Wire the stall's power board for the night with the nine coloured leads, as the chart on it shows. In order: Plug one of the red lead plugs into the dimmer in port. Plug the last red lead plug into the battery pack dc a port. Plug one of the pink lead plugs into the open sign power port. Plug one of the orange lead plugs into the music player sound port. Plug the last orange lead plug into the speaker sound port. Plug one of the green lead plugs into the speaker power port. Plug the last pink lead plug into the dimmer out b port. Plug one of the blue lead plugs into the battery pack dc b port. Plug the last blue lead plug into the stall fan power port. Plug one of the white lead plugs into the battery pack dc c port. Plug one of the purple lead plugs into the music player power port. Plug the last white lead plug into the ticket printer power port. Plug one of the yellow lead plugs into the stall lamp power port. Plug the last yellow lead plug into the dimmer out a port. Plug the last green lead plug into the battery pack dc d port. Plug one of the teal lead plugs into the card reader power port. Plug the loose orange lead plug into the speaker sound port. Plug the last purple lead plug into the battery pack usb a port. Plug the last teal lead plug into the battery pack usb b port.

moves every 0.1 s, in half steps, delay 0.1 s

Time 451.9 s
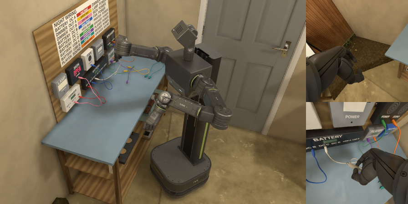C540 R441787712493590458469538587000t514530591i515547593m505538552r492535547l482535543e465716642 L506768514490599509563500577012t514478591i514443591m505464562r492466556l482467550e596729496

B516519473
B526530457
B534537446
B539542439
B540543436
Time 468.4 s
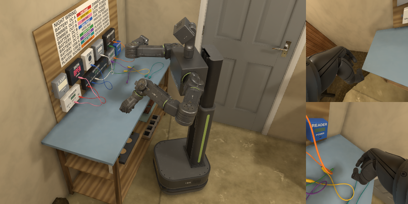C540 R487795768479597509521495598000t515531591i515548591m505536563r492534555l482533550e475737670 L475767547493599512586500552012t514478591i514443591m505464562r492466556l482467550e553729500

R532598487493462514500
R531608485493458516500
R531610485495458515500
R526606486495466513500
R522600487494472512500e522572534
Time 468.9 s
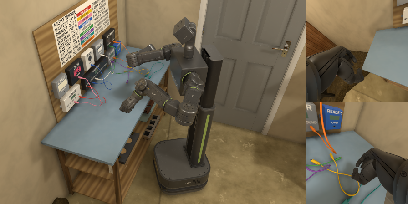C540 R492816764469595498494500600000t515531591i515548591m505536563r492534555l482533550e477759677 L475767548493599512586500552012t514478591i514443591m505464562r492466556l482467550e553729500

R518586488496480509500e514538536
R512570489498486509500e511524528
R509550494497492507500
R507534494499494504500
R505518497
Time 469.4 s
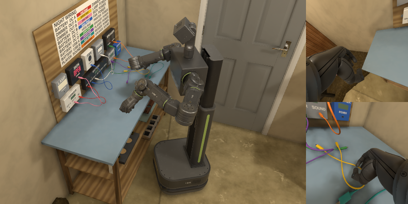C540 R495832762464593492482502598000t515531591i515548591m505536563r492534555l482533550e481769683 L475767548493599512586500552012t514478591i514443591m505464562r492466556l482467550e553729500

hold
R502502500
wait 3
R502504500
R502508500
R502518500
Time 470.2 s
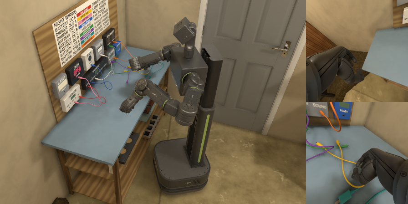C540 R495834761464593491481502598000t515531591i515548591m505536563r492534555l482533550e482771683 L475767548493599512586500552012t514478591i514443591m505464562r492466556l482467550e553729500

R500528500
R500536500
R502538502
R503534505
R507526511
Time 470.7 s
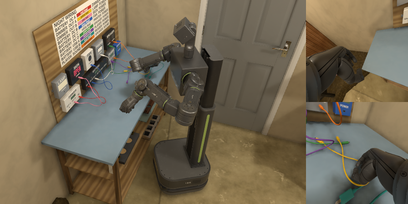C540 R495840761463593491481502598000t515531591i515548591m505536563r492534555l482533550e484775683 L475767548493599512586500552012t514478591i514443591m505464562r492466556l482467550e553729500

R509516523
R512508536
R518504551e512508551
R523502565
R524502570t499500500
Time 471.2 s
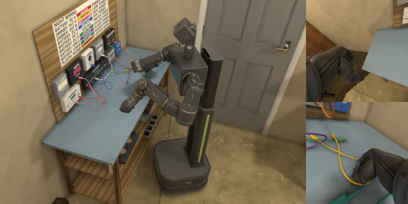C540 R497844767463593491481502598000t515531590i515548591m505536563r492534555l482533550e486778688 L475767547493599512586500552012t514478591i514443591m505464562r492466556l482467550e553729500

R527500574
R527500574i500501501
R527500574
R525500574500500500500t499499501
R525500572i499501501e534502566
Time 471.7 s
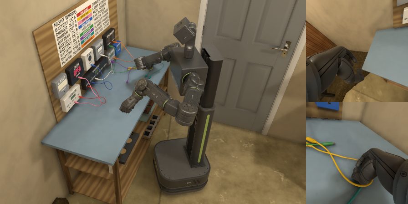C540 R502844782464593491481502598000t515531590i516547591m505536563r492534555l482533550e492781702 L475767547493599512586500552012t514478591i514443591m505464562r492466556l482467550e553729500

R527502572t499499501
R527502572i499502502
R527502574
R525502574
R525502574t498499501
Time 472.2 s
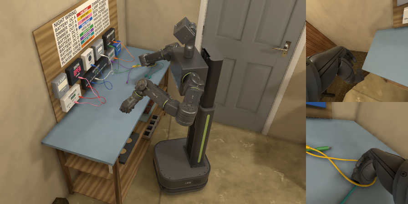C540 R508843797464593491480502598000t515531590i515547591m505536563r492534555l482533550e500781716 L475767547493599512586500552012t514478591i514443591m505464562r492466556l482467550e553729500

R525502574
R527502572i499503501
R524502570t499500501
R521498557i499503501e553502541
R516494542e539504526
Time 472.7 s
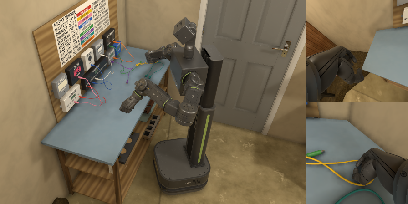C540 R513843812464593491480502598000t514531590i515548592m505536563r492534555l482533550e512781728 L475767547493599512586500552012t514478591i514443591m505464562r492466556l482467550e553729500

R509484521e514502509
R502470502i500499500
R498458490t501500499
R497454486i500498499
R497460488
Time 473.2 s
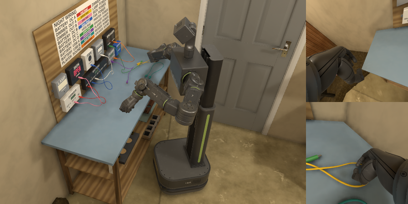C540 R514839817464593491481502598000t514531591i515549593m505536563r492534555l482533550e515781730 L475767548493599512586500552012t514478591i514443591m505464562r492466556l482467550e553729500

R500470492
hold
hold
hold
hold
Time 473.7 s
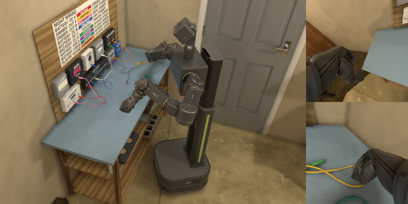C540 R514834815464593491481502598000t514531590i515548592m505536563r492534555l482533550e511780729 L475767548493599512586500552012t514478591i514443591m505464562r492466556l482467550e553729500

R502492500t500494500i499506500
R502484500
R502472500
R502466500
R502464500t500499500
R502468500
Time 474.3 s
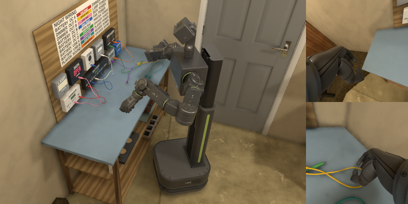C540 R514830815464593491481502598008t514525590i514554592m505536563r492534555l482533550e510779729 L475767548493599512586500552012t514478591i514443591m505464562r492466556l482467550e553729500

hold
hold
R502496498
hold
hold
R502498500
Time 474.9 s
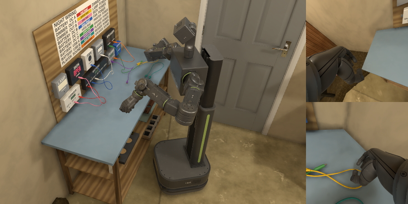C540 R514826815464593491481502598008t514525590i514554592m505536563r492534555l482533550e509778729 L475767548493599512586500552012t514478591i514443591m505464562r492466556l482467550e553729500

R502496502
R506488509504504499500
R511472522509506496500e512516497
R510452537517510494500e523534493
R502432547525512494500e539552489
R484420547532510497500e552562486
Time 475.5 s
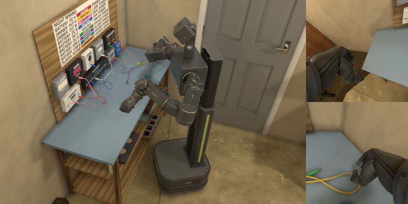C540 R515821820466594498485497599008t514525590i514554592m505536563r492534555l482533550e511780729 L475767548493599512586500552012t514478591i514443591m505464562r492466556l482467550e553729500

R455418537535504500500e568572482
R421434512530494505500e586576482
R394460483523482509500e606572486
R378488460512468509500e619554500
R381520439500458508500e626532514
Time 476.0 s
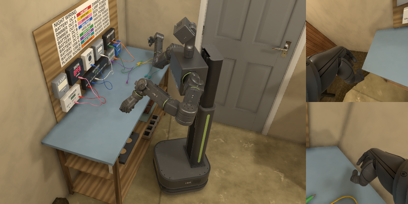C540 R502807825466593517483476596008t514525590i514554592m505536563r492534555l482533550e525794726 L475767548493599512586500552012t514478591i514443591m505464562r492466556l482467550e553729500

R398552423487454505500e625512525
R426582410474458502500e617498527
R458602407467466497500e606488525
R488604412464476494500e589482521
R508592426468484493500e570480517
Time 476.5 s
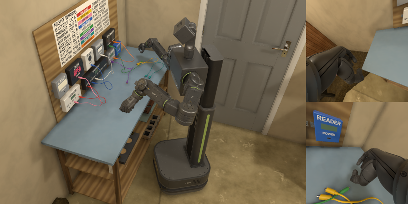C540 R483820808464593496457487589008t514525590i514554592m505536563r492534555l482533550e550797729 L475767548493599512586500552012t514478591i514443591m505464562r492466556l482467550e553729500

R515568447474490494500e548484512
R513540468e528490508
hold
hold
hold
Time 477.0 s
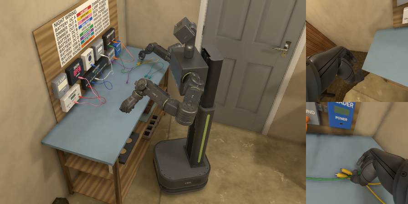C540 R485832799468593481452501587008t514525590i514554592m505536563r492534555l482533550e560794731 L475767548493599512586500552012t514478591i514443591m505464562r492466556l482467550e553729500

hold
R495502495501500496500t500499500
R485506489505498493500i500501499
R469514480507498486500
R457520475510496481500i500501500
R448524469513496476500
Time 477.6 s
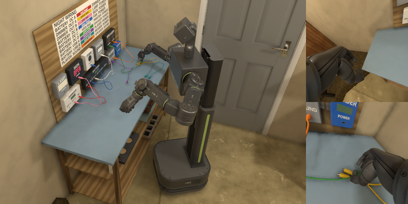C540 R483833798472594482451502587009t514524590i515555591m505536563r492534555l482533550e559794732 L475767548493599512586500552012t514478591i514443591m505464562r492466556l482467550e553729500

R445526467515496476500
R452528470514496478500
R464528477511496483500
R480526486
R495522495503498495500
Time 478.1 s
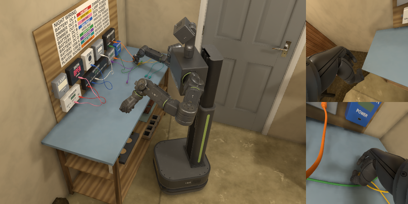C540 R473839792488599490449502586010t514524590i514556592m505536563r492534555l482533550e551795732 L475767548493599512586500552012t514478591i514443591m505464562r492466556l482467550e553729500

R511516502502500498500
R520508506
R527502510
R529500512
R530500516
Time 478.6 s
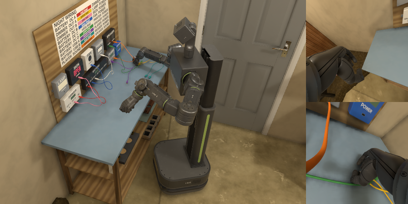C540 R474843792491599492448502586010t514524590i514556592m505536563r492534555l482533550e551795731 L475767548493599512586500552012t514478591i514443591m505464562r492466556l482467550e553729500

R530500516
R530500516497500507500
R528500516493500514500
R524500513485500524500t500499501
R521500512480500531500
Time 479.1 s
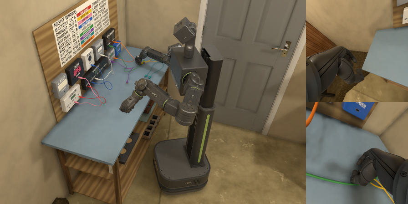C540 R480843796487599490448502586010t515524590i514556592m505536563r492534555l482533550e555795732 L475767548493599512586500552012t514478591i514443591m505464562r492466556l482467550e553729500

R514500509482500529500
R512500506485500524500t499500500
hold
hold
hold
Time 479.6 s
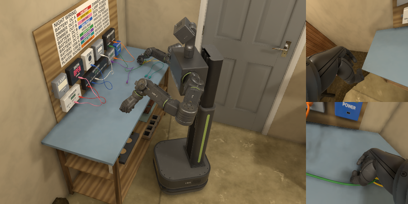C540 R482843797470593479448502585010t514523591i514556592m505536563r492534555l482533550e557795731 L475767548493599512586500552012t514478591i514443591m505464562r492466556l482467550e553729500

hold
Rt500503500i500497500
Rt500505500i500495500
Ri501495500
R500498500i501495500
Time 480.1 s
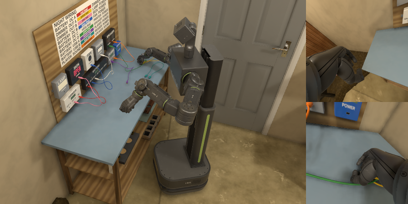C540 R482843797469593479448502585007t514525591i515553592m505536563r492534555l482533550e557795731 L475767548493599512586500552012t514478591i514443591m505464562r492466556l482467550e553729500

Ri500495500
Rt500501500i500495500
Rt500502500i500495500
Rt500503499i501495499
Rt500504500i501495499
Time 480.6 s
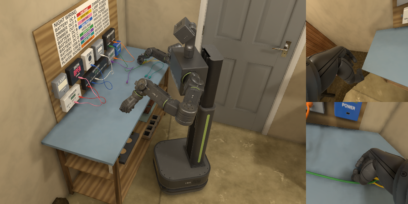C540 R482843797470593479448503585000t514529591i515546592m505536562r492534555l482533550e557795731 L475767548493599512586500552012t514478591i514443591m505464562r492466556l482467550e553729500

Rt500504500i501495499
Rt500504500i500496499
Rt500505500i500497499
Rt500505499
Rt500506499
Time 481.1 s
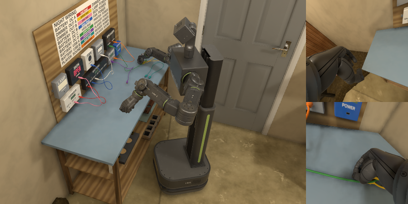C540 R482843797469593479448502585000t514532591i516541592m505536562r492534555l482533550e557795731 L475767548493599512586500552012t514478591i514443591m505464562r492466556l482467550e553729500

hold
Rt501506499
Rt500502499i500499499
Rt501503498i501498498m500500499l500500499
Rt501502498i501498498r500500499
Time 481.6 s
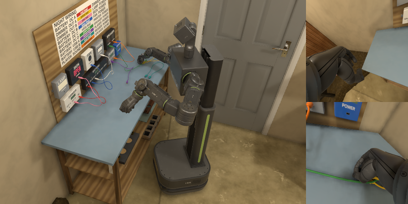C540 R482843797469593479448502585000t514534592i516543593m505536563r492534555l482533550e557795731 L475767548493599512586500552012t514478591i514443591m505464562r492466556l482467550e553729500

Rt501503498m500500498l500500498
Rt500503498i500497498m500500498r500500498
Rm500500497r500500498l500500498
Ri500498498
Rt500499498i500502499m500500499
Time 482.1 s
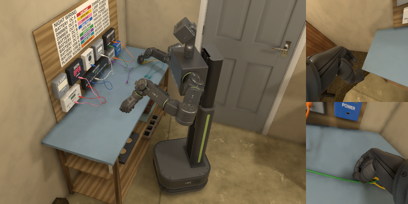C540 R482843797469593479448502585000t514534591i516543592m505536560r492534553l482533548e557795731 L475767548493599512586500552012t514478591i514443591m505464562r492466556l482467550e553729500

Rt500492500i499509500m500500502r500500501l500500501
Rt501488500i499513500r500500502
hold
Rt500494500i499506500m500500502r500500502l500500502
Rt500498500
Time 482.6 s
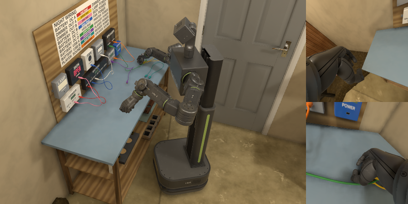C540 R482843797469593479448502585008t515524591i515554591m505536561r492534554l482533549e557795731 L475767548493599512586500552012t514478591i514443591m505464562r492466556l482467550e553729500

hold
hold
R502494500t500501500i500499500
R504490501500502502500
R510480506
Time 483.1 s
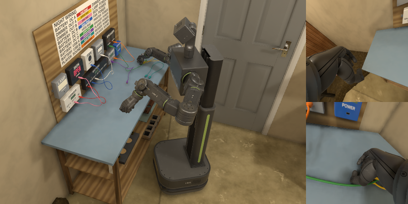C540 R482843797469593479448502585011t514523591i514556591m505536562r492534555l482533550e557795731 L475767548493599512586500552012t514478591i514443591m505464562r492466556l482467550e553729500

R519472510
R531464520
R543460525
R550460530
R550464530
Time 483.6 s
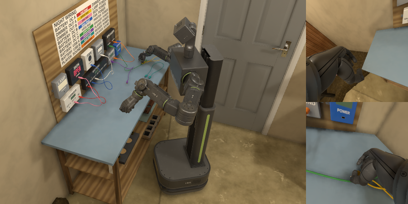C540 R486837800469593479449502586010t515524591i514555591m505536562r492534555l482533550e560794732 L475767548493599512586500552012t514478591i514443591m505464562r492466556l482467550e553729500

R543472525
R531480518
hold
hold
hold
